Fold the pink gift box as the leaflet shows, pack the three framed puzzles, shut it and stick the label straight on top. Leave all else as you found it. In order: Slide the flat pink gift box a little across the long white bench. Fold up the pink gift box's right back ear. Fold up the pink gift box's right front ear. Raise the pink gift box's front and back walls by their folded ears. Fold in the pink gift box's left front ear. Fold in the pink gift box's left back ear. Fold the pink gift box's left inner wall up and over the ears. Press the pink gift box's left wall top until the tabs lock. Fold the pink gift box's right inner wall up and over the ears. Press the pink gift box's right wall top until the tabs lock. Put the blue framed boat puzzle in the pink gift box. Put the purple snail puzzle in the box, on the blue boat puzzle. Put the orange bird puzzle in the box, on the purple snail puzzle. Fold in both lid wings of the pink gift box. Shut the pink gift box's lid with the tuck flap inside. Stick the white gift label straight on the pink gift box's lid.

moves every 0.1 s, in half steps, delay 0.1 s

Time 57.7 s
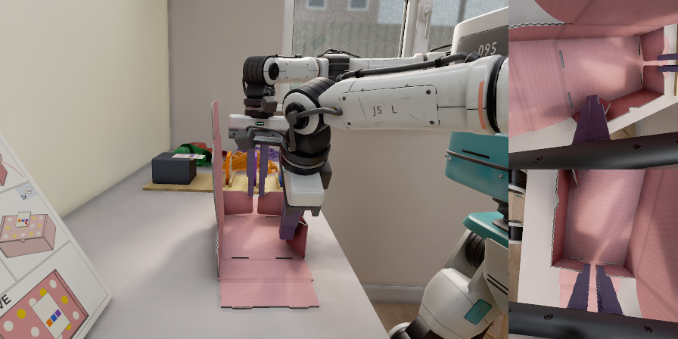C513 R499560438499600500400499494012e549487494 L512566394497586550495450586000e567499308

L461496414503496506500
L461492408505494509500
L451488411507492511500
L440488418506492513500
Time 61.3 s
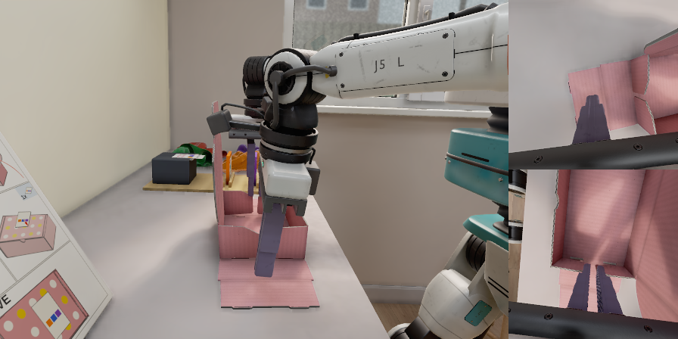C513 R499560438499600500400499494012e549486494 L502565359491599513497486599000e567491306

L512506441479508487500e498482504
L505504464487504492500e498486504
L500502484
hold
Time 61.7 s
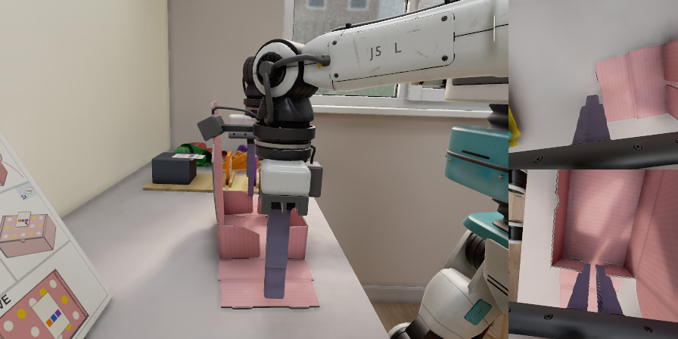C513 R499560438499600500400499494012e549485494 L505565347499600501501499600000e567487306

hold
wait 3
L494506501
L494508501
hold
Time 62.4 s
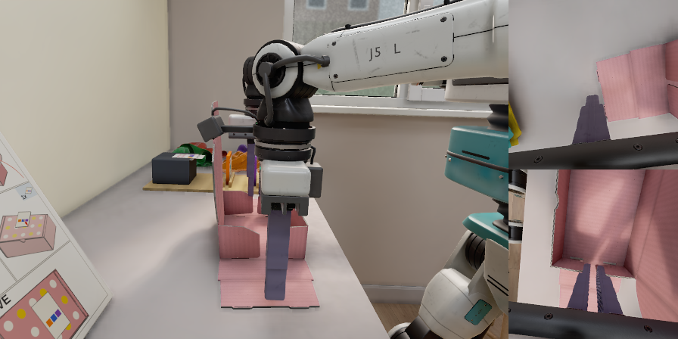C513 R499560438499600500400499494012e549486494 L504566347499600500501500600000e567488306

hold
L496512499
L496522501498500500500
L496532503
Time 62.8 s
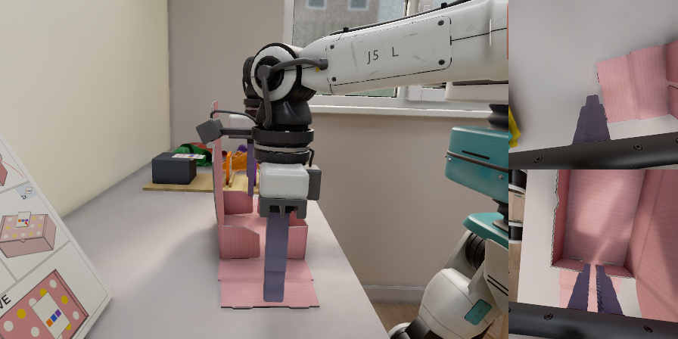C513 R499560438499600500400499494012e549486494 L504567347499600500501500600000e566488307

L495536507498502500500
L495528509
L494514513498500500500
L496504512500500502500
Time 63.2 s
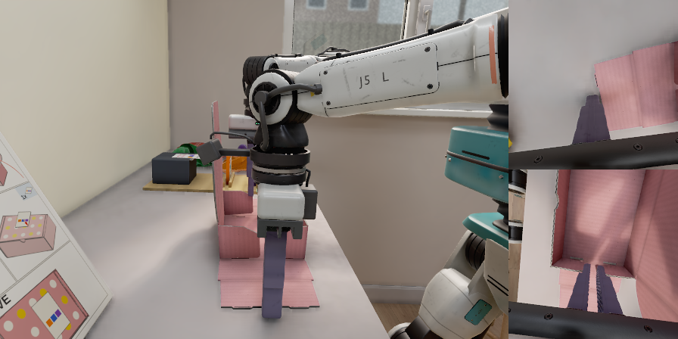C513 R499560438499600500400499494012e549486494 L504573348499600499502501600000e565491309

L497500508501500506500
L497494506502500516500
L497490506505498525500
L499488508509494525500
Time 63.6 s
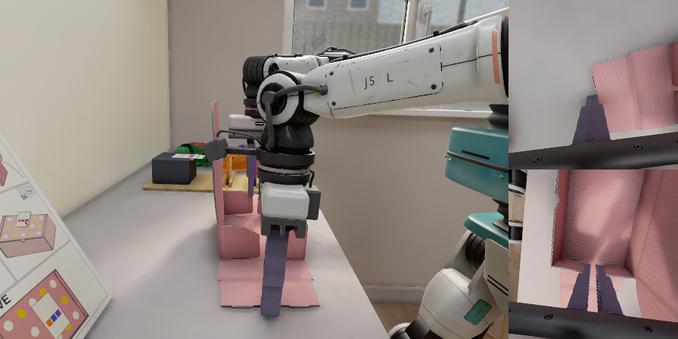C513 R499560438499600500400499494012e549486494 L504573349493600498501502600000e567491306

L499488508513490524500
L499488510520486515500
L499488510526486505500
L498488512531490496500
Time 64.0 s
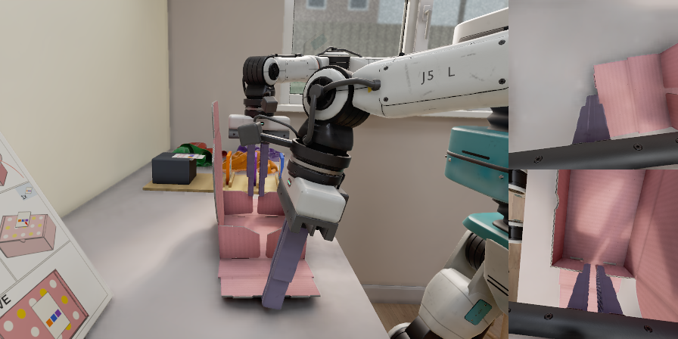C513 R499560438499600500400499494012e549486494 L504570350477597504495495600000e575491298

L498484516535496492500
L497480520537502491500
L497478522539506491500e515508490
L494474528539510493500e504504497
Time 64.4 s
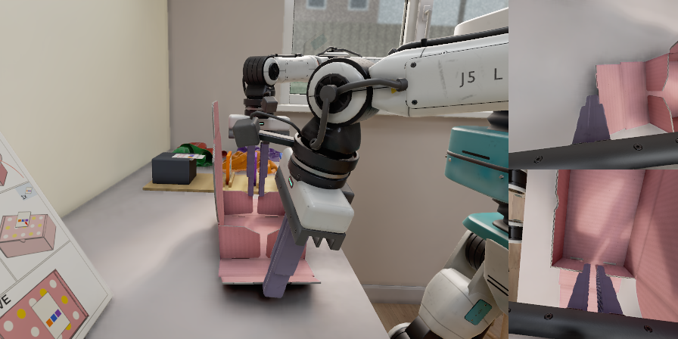C513 R499560438499600500400499494012e549486494 L504566352480594528489470595000e580492294

R500534502 L494472531535512492500e498512504
L493470535529512494500e493512507
L493472535523510495500
L495480526512506498500
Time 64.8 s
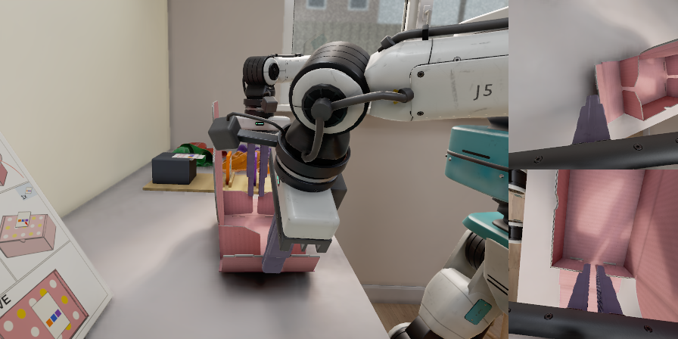C513 R499560438499600500400499494012e549485494 L504560357488585552494448585000e580494294

L496490516506504499500
hold
hold
hold
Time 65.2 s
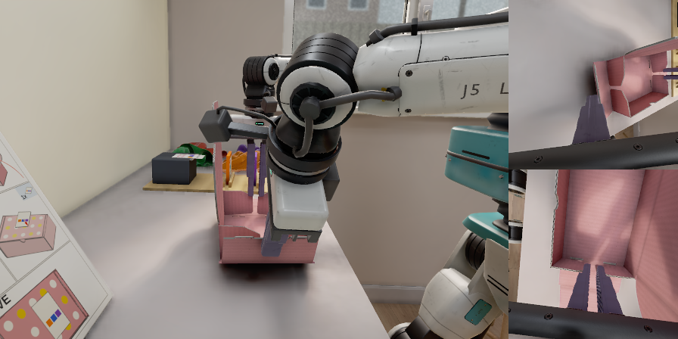C513 R499560438499600500400499494012e549486494 L503556360491582557496443582000e579494295

L496496512498500498500
L497488526494500497500
L496478546488500498500
L496474564484498500540
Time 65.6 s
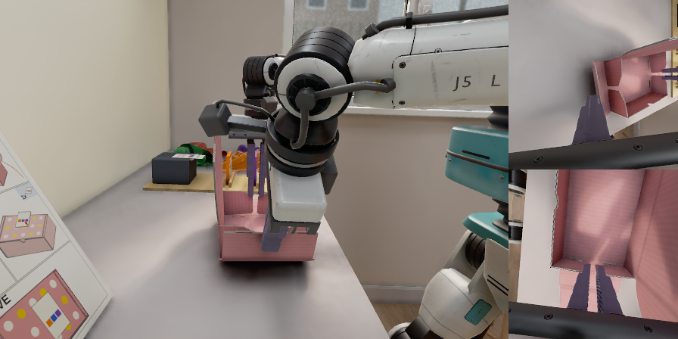C513 R499560438499600500400499494012e549486494 L503555362491583555496444583000e578493296

L494476576479496503540
L492486578477496505540
L491500569474494511540
L491514557472492517540e465472540
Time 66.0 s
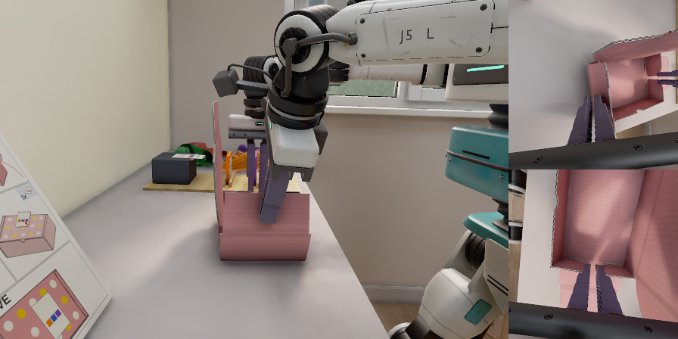C513 R499560438499600500400499494012e549486494 L503549377488590543495457590017e570488303

L492526545471492521522e469472540
L493532537471494522500
L495540524473494525500
L494542515474496527500
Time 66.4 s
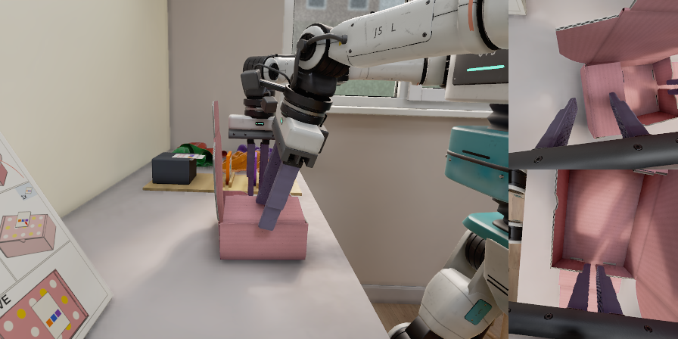C513 R499560438499600500400499494012e549486493 L502554387472594521494477597060e563483312

L495540505476496527500
L496538499478496527500
L495538495478498529500
L495538493480500528495
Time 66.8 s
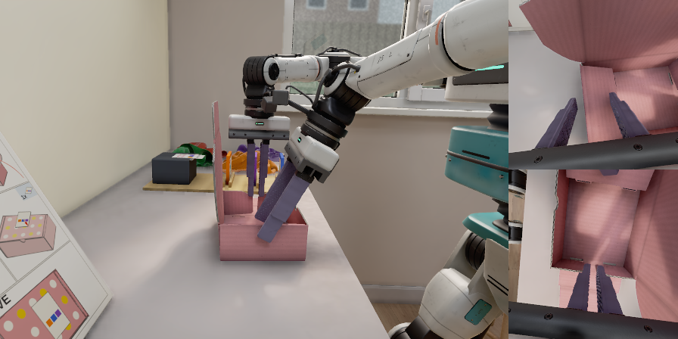C513 R499560438499600500400499494012e549486493 L501561389451587503494493600060e559484318

L495536489483500524500
L494534487486500518500
L493528489491500511500
L493520491495500505495
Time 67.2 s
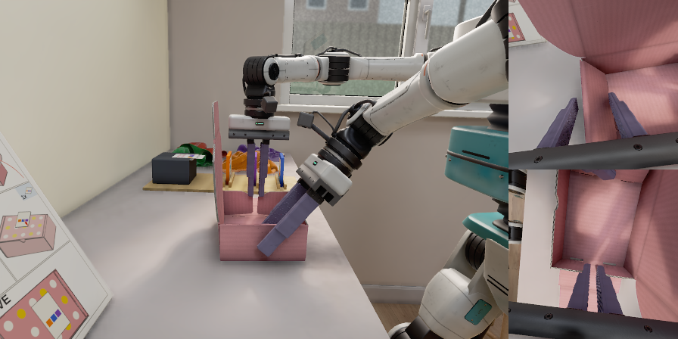C513 R499560438499600500400499494012e549486494 L501567387435576493494505600055e556489323

L495512493
L497506496498500500495
L497504496
L496502498498498498495
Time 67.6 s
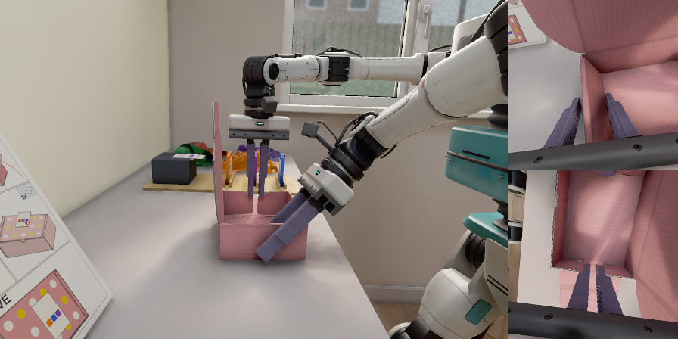C513 R499560438499600500400499494012e549486494 L501569387433573492494506600046e556491324

L496502498
L496502498500500500495
L496502498500500500500
L497504496500498498495
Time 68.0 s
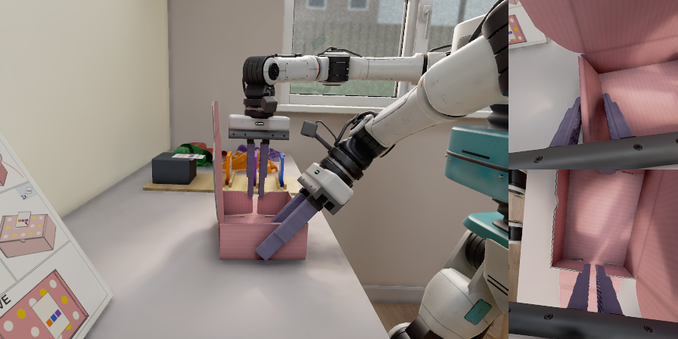C513 R499560438499600500400499494012e549486494 L501569387433574492494506600036e556491324

hold
L497504494498500500495
Le498490504
L497506494496498499495
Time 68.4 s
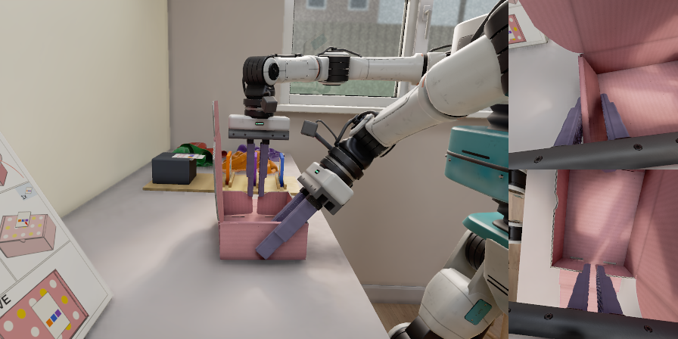C513 R499560438499600500400499494012e549486494 L501569387433574493495505600028e557491323

hold
L497506496496498498495
hold
L496506499496498498495
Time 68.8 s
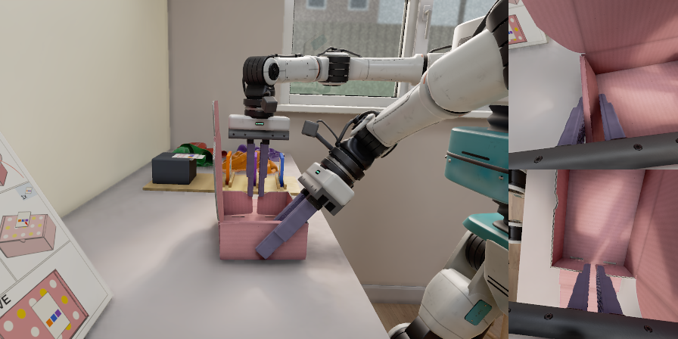C513 R499560438499600500400499494012e549486494 L501569386433574493495505600021e557490323

L496506499
L496506501496500498495
hold
L498506504496498498495
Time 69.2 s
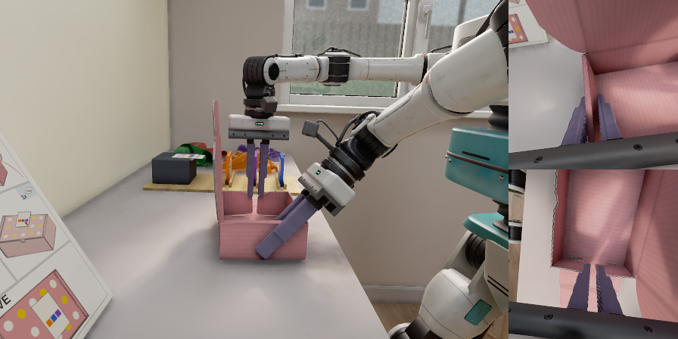C513 R499560438499600500400499494012e549486494 L501569386433574493494505600015e557490322

hold
L497506508496500498497
L497506508
L497506510496500498497
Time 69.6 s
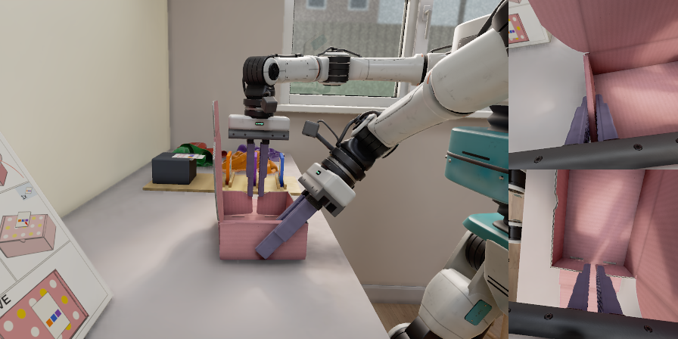C513 R499560438499600500400499494012e549486494 L501569385433574492494505600011e557490322

hold
R502530502
R502522502 L497508508
R502508502 L497506508498498498500
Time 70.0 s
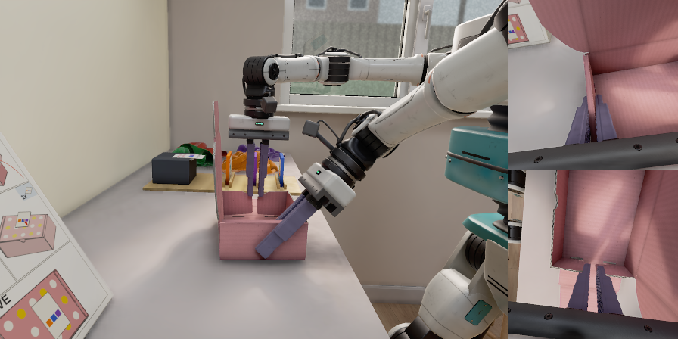C513 R499560438499600500400499494012e549486494 L501569385433574493494504600009e557490322

R504488499498504498500 L497506506502498498500
R507468495498510498500 L498504502504498499500
R507462489498520498500 L498500498504498499497
R510468485496528499500
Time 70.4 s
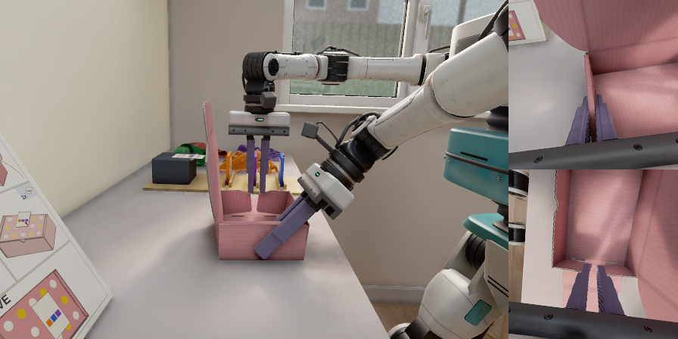C513 R500556438500600500400500498014e549484494 L500570386433574495494501600009e558491321

R512482481494534497500 L500500500500500500500
R513488479494536497500
R510492471496538498500
R505494464496538498495
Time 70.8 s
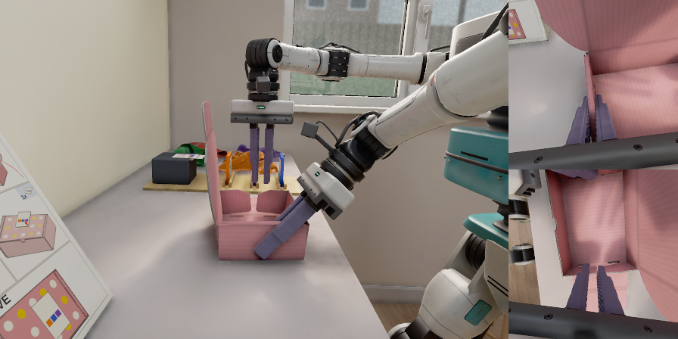C513 R502551434501600496402502521014e549483494 L500569386433574496494500600009e558491320

R499496460494538497500
R497500457494538499500e493496473
R496500455496538499500
R496500453496538499497
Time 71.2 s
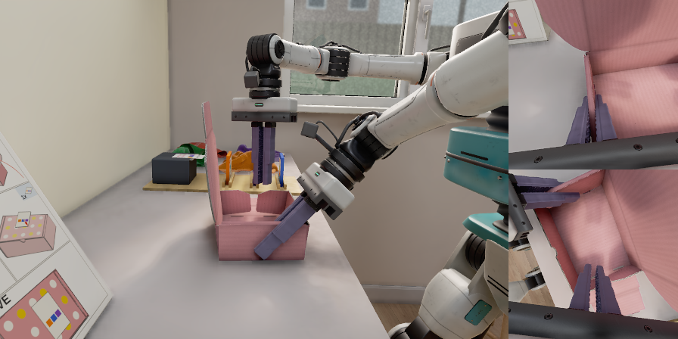C513 R503550426501600493413505548009e548482489 L500569386433574495494500600009e558490320

R496500453494538499500
R496500455494538499497
R496498455494538497500
R496498453494538497500
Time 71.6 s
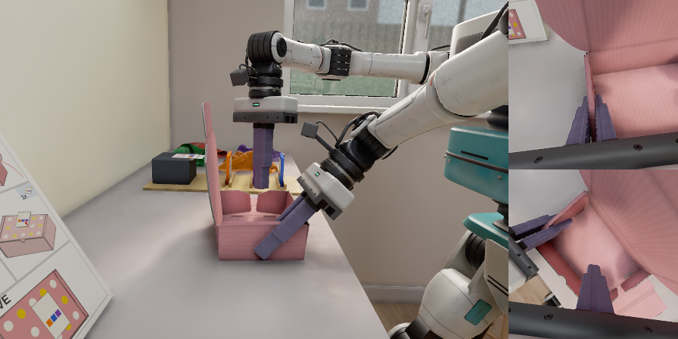C513 R502550416499599489430507571000e547483483 L500569386433574495494500600009e558490320

R496500453494538499500
R494500453494538499500
R492500451494538499500e499494460
R491502446496538499500
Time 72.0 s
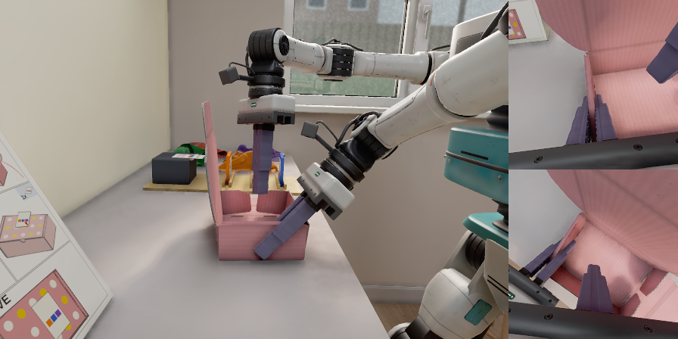C513 R500549405498599485454512588000e547483475 L500569386433574496494500600009e558490320

R485504444496538499500
R483506441494538497500
R485512446494532499500
R488518454496526499500
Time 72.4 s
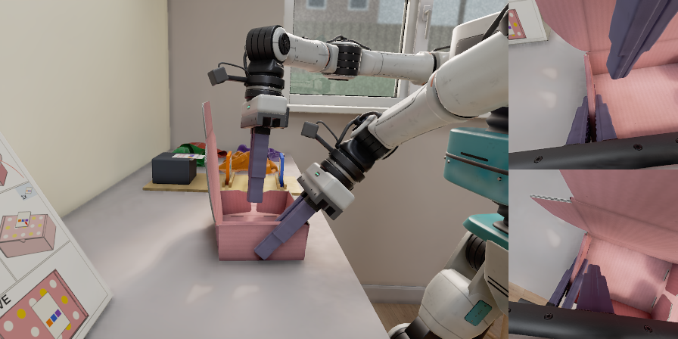C513 R498550393495598483481515597000e548483463 L500569385433574496494500600009e558491320

R492520469498516500500
R494516483
R497510494500502502500
hold
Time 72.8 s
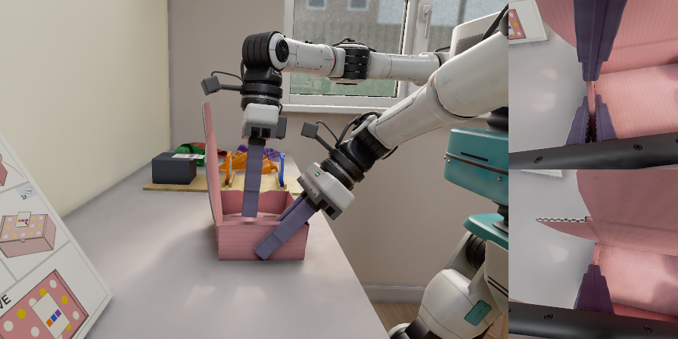C513 R496554386493598483494517598000e550486454 L500569385433574496494500600009e558491320

hold
hold
hold
hold
L504498499
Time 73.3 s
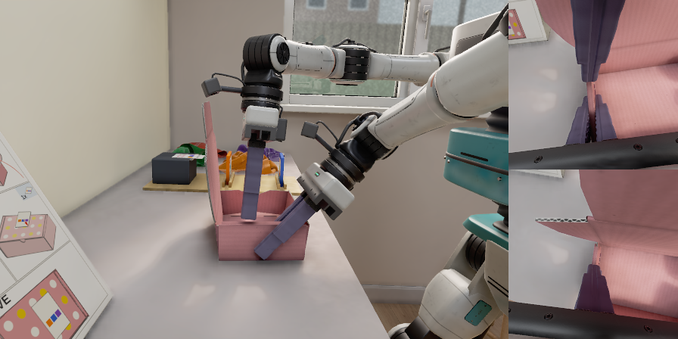C513 R496554386492598483494517598000e550486454 L500569386433574496494500600009e558491320

L504496499
hold
hold
R500504500
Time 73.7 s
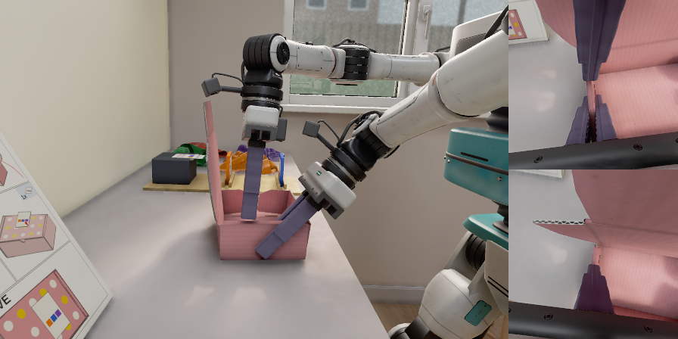C513 R496554386492598482494517598000e550486454 L501569385433574496494500600009e558491320

R500510500
R500520500
R500528500
R500538500
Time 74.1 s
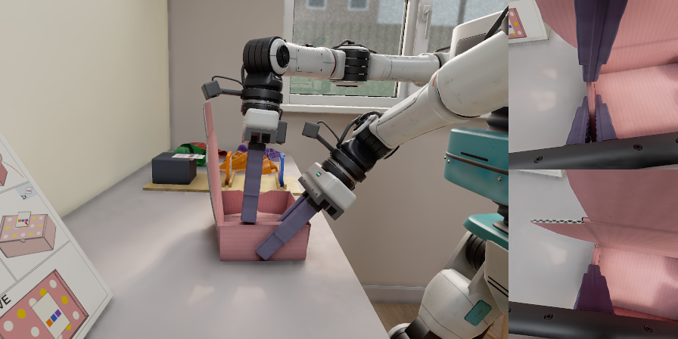C513 R496556386492598482494518598000e550487454 L501569385433574496494500600009e558491320

R500548500
R500552502
R500554502 L500496502502500498527
R500556502
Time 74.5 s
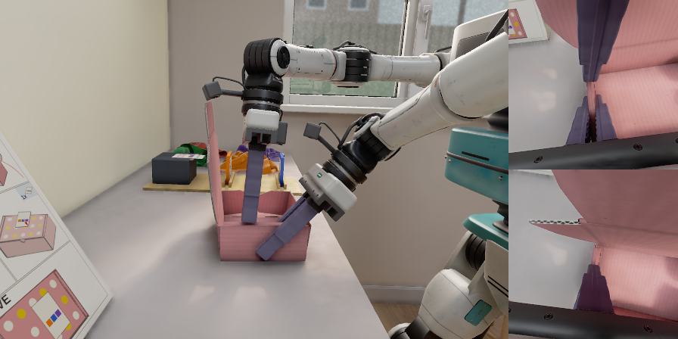C513 R496556386492598481494519598000e550488454 L501570385433574496494500600009e558491320

hold
hold
hold
hold
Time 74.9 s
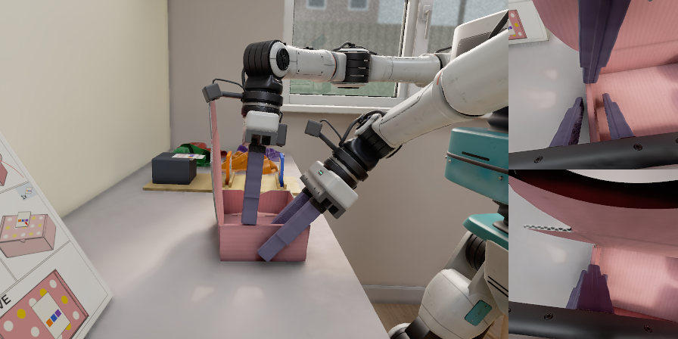C513 R496556386492598481494519598000e550488454 L501568386433574496494499600036e558491319

hold
hold
hold
hold
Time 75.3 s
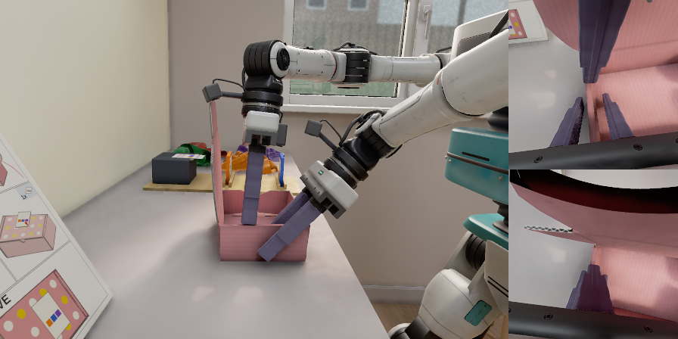C513 R496556386492598481494519598000e550488454 L502569386433574496494499600036e558491319

L492506497
L490508497
hold
hold
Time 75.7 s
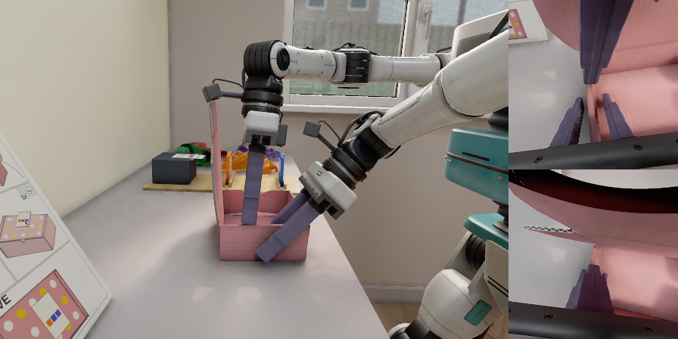C513 R496556385492598481494519598000e550488454 L501569385433574496494499600036e558491319

hold
R500538502
R499524504 L496502499
R500500512 L500490500
R502476529 L508474499
